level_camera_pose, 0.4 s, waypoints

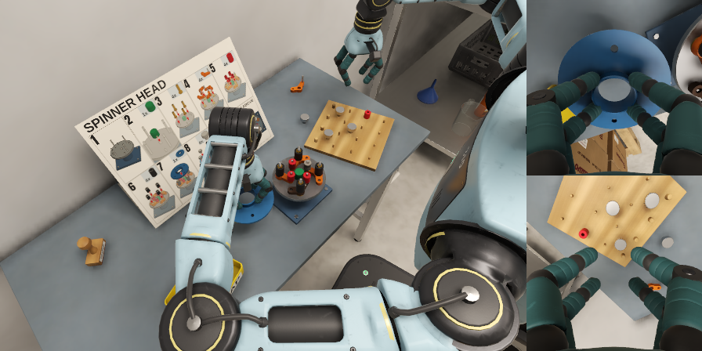R 213 563 692, 0 100 0, -99 0 -13, 32, tips 19 -24 131, 19 24 131, -19 24 131, -19 -23 131. L -69 619 372, 1 100 0, 95 -1 31, 27, tips 19 21 129, 19 -22 130, -19 -21 130, -19 22 130. Base. Camera 739, -4 82 56, 100 5 0
R553641423500600500401500487032t500500500i500500500m500500500r500500500 L483655343501600500595499531027t500500500i500500500m500500500r500500500 B500500500

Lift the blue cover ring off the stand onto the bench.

R553641423499600501401500487032t500500501 L476670339500600500590500543012t499478491i500534482m500534482r500466482
